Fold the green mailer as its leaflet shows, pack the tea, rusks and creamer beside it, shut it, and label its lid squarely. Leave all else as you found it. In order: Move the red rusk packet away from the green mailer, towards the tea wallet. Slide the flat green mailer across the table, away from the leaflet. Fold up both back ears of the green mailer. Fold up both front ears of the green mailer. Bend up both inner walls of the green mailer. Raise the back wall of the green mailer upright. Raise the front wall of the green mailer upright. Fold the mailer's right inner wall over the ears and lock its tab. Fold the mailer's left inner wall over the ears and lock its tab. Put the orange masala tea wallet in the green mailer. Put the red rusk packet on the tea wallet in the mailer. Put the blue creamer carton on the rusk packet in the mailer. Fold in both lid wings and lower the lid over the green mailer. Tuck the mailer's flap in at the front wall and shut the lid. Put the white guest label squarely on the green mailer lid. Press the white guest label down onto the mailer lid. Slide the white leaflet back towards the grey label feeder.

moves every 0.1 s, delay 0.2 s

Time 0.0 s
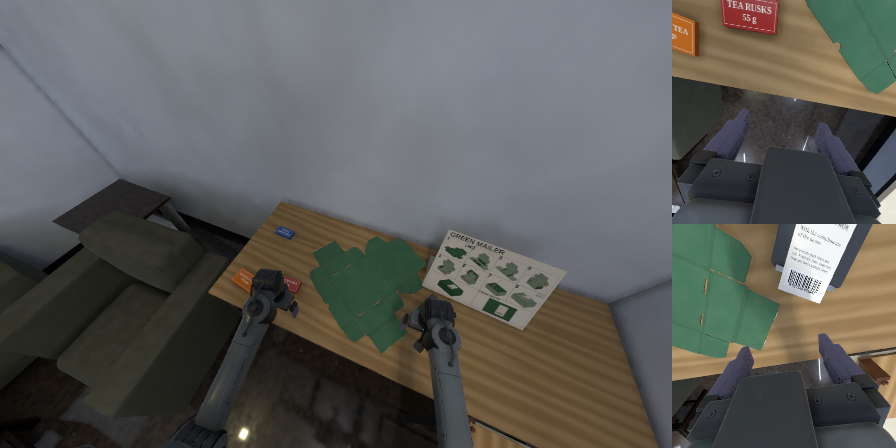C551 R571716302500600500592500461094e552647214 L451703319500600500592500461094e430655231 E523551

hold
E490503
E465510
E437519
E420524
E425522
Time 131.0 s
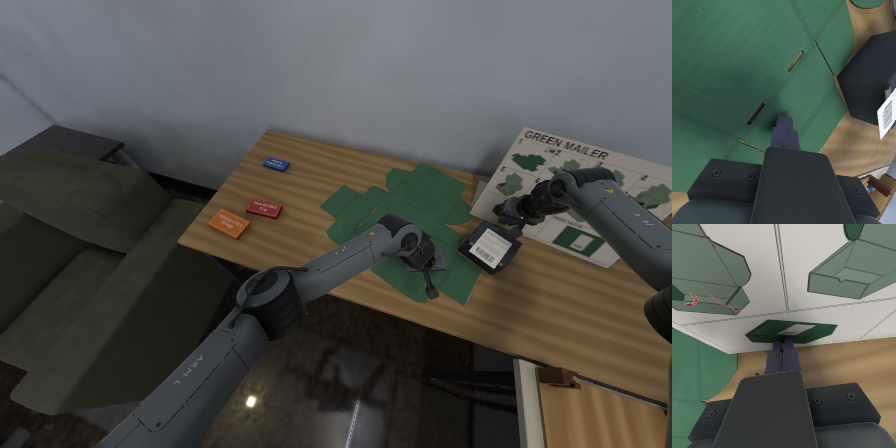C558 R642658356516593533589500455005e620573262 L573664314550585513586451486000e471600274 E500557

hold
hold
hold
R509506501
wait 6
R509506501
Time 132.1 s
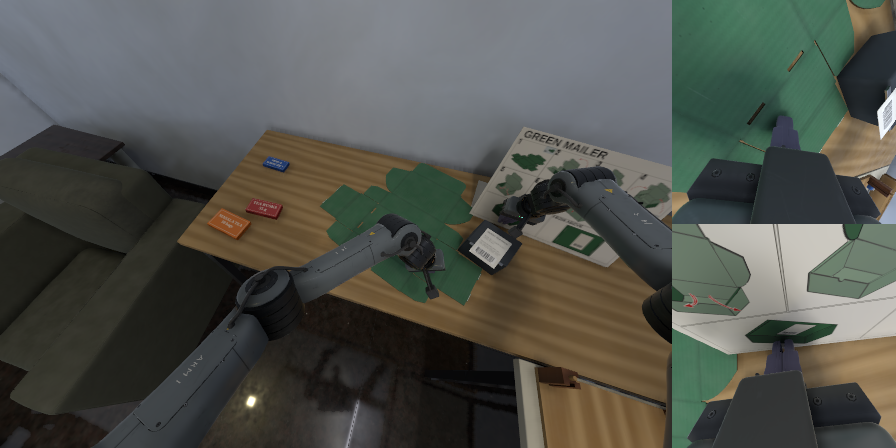C558 R642658356516593533589500455005e619573262 L573664314550585513586451486000e471600274 E500557

hold
hold
hold
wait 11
R509506501
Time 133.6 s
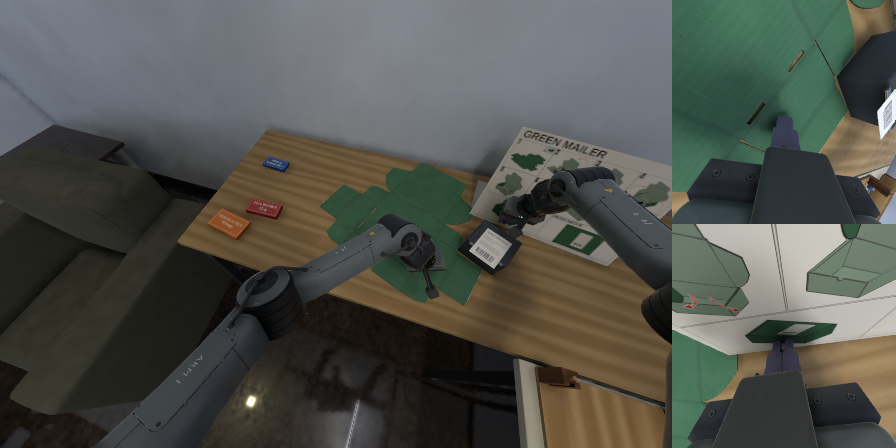C558 R642658356516593533589500455005e619573262 L573664314550585513586451486000e471600274 E500557

hold
hold
hold
hold
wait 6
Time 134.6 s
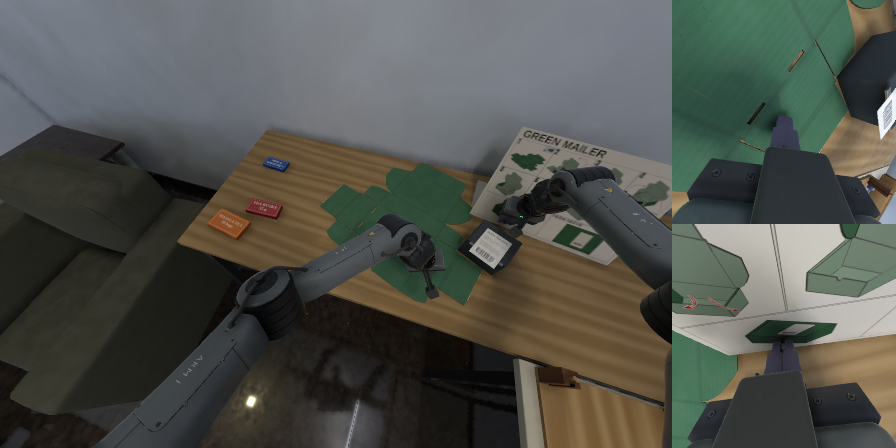C558 R642658356516593533589501455005e619573263 L573664314550585513586451486000e471600274 E500557

hold
hold
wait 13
R508506501
hold
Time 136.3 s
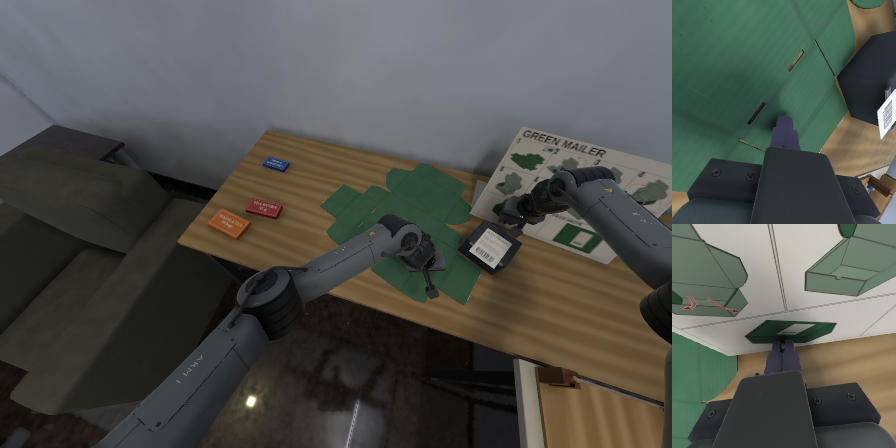C558 R642658356516593533589501455005e619573263 L573664314550585513586451486000e471600274 E500557

hold
hold
hold
hold
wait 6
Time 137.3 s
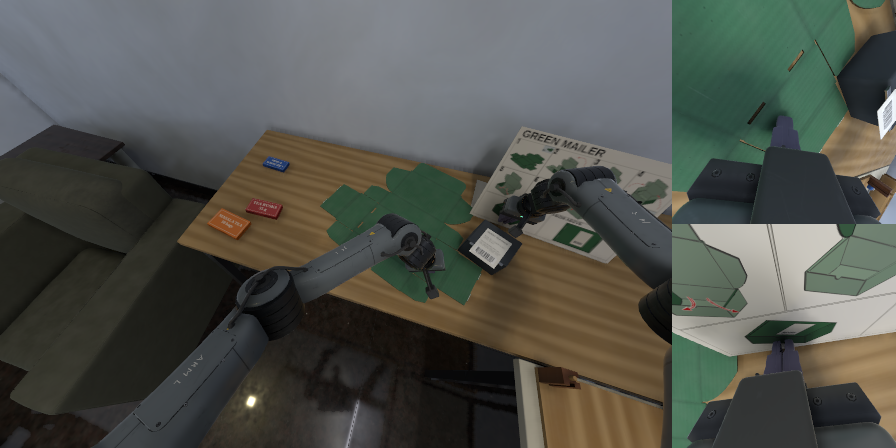C558 R642658356516593533589500455005e619573263 L573664314550585513586451486000e471600274 E500557

R508506501
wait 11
R508506501
hold
hold
hold
hold
hold
hold
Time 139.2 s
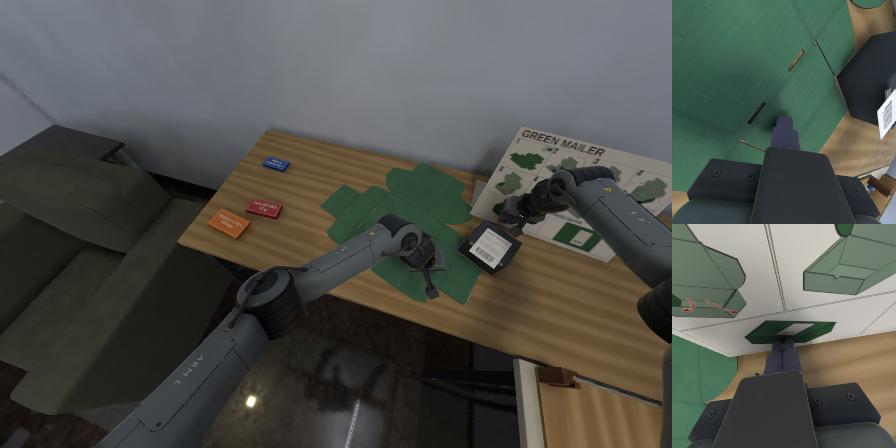C558 R642658357516593533589501455006e618573263 L573664314550585513586451486000e471600274 E500557

hold
hold
hold
hold
hold
hold
hold
R508506501
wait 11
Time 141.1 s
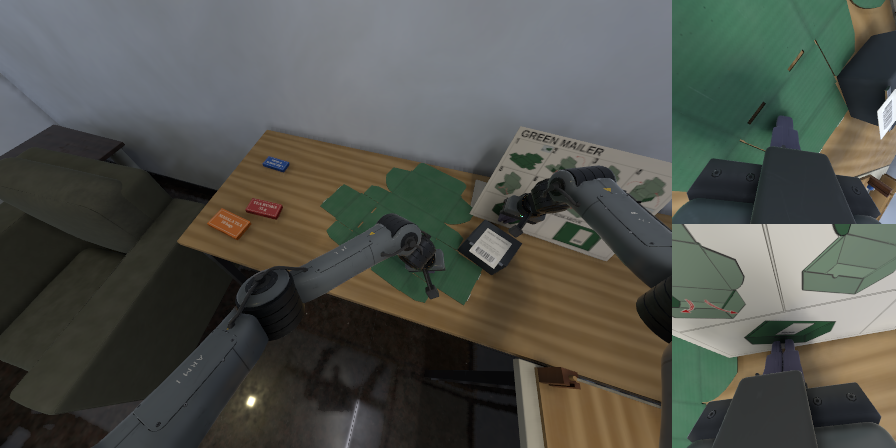C558 R643658357516593533589501455006e618573263 L573664314550585513586451486000e471600274 E500557

hold
hold
hold
hold
hold
R508506501
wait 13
R507506502
hold
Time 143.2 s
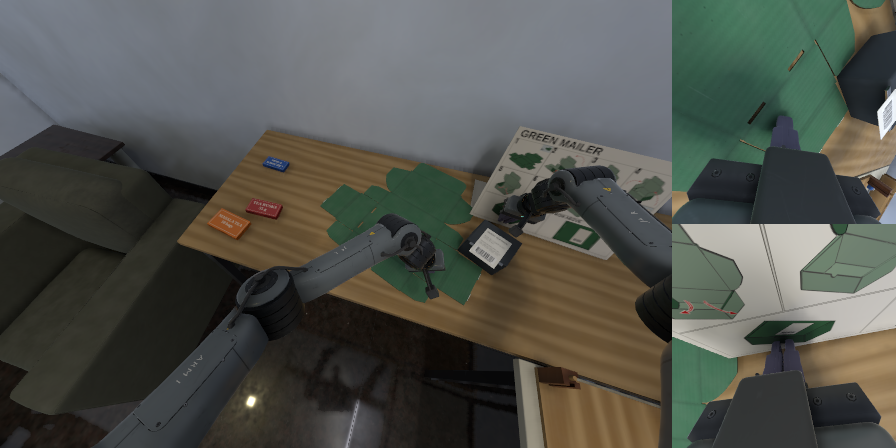C558 R643658357516593533589501455007e618574264 L573664314550585513586451486000e471600274 E500557

hold
hold
hold
hold
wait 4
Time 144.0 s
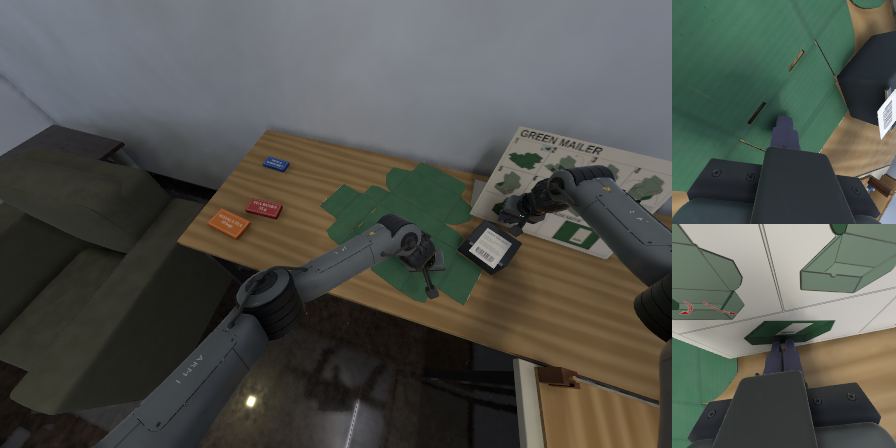C558 R643658357516593533589500455007e618574264 L573664314550585513586451486000e471600274 E500557

hold
hold
hold
hold
hold
hold
hold
R507506502
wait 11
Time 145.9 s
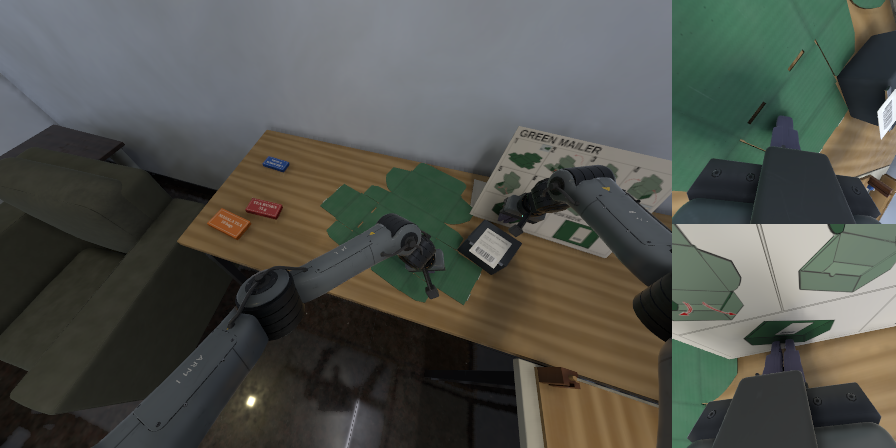C558 R643658357516593533589500455007e618574264 L573664314550585513586451486000e471600274 E500557

hold
hold
hold
R507506502
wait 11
R507505502
hold
hold
hold
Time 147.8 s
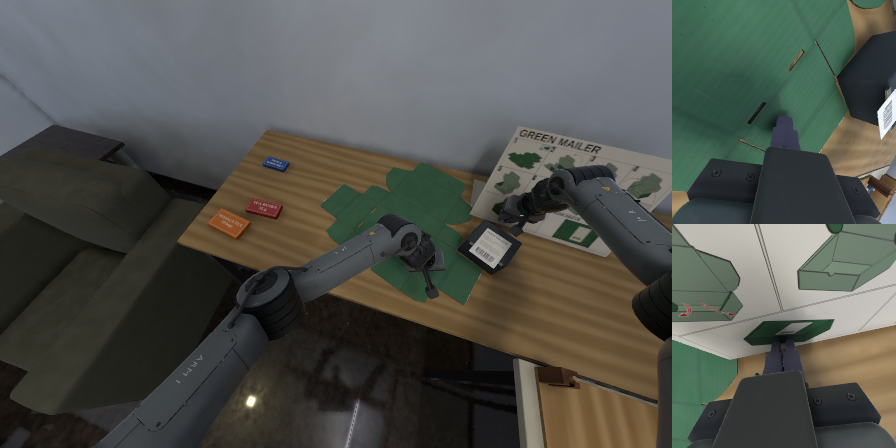C558 R643658357516593533589500455007e617574264 L573664314550585513586451486000e471600274 E500557

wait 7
R507506502
hold
hold
hold
hold
hold
hold
R507505502
hold
hold
